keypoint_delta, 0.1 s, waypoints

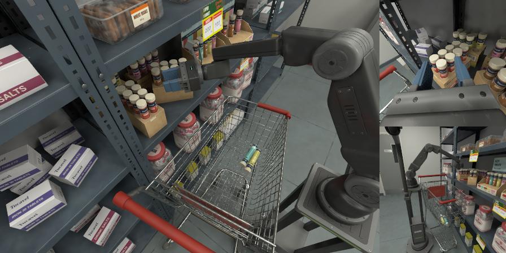R -95 386 509, -99 11 -13, -13 -4 99, 47. Camera 1505, -4 78 63, 100 5 0

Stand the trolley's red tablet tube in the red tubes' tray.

R541479497528535433490527521
